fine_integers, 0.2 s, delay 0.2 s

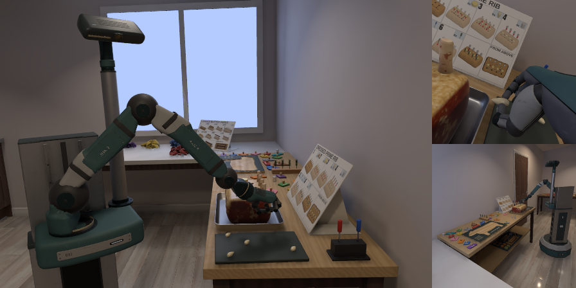R 226 643 86, -18 36 -91, 62 76 18, 3, tips 18 33 106, 18 58 108, 6 44 67. Base. Camera 1061 -60 559, -85 49 -19, 51 86 -3
22644,64301,8571,-9008,-26655,-4182,337,1779,3279,10637,1834,5824,10751,621,4408,6717,0,0,0

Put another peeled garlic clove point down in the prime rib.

19739,65600,14830,-4712,-30294,-4648,152,1736,3332,10505,1835,5621,10650,619,4417,6746,-1,0,3
